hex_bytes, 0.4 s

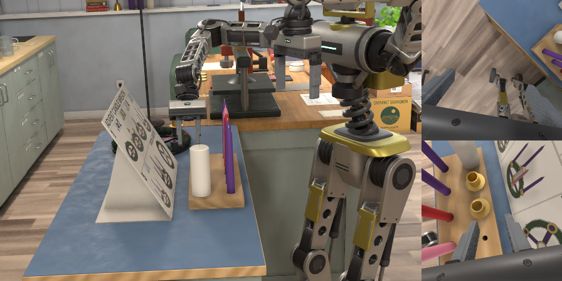R -86 532 1679, 1 82 -57, -100 0 -2, 41. L 177 303 1312, 0 100 0, -50 0 87, 110. Base. Camera 1507, -1 30 95, 100 4 0

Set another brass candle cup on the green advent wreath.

9696B9A489577FF647A1A800800800800800800000800800800
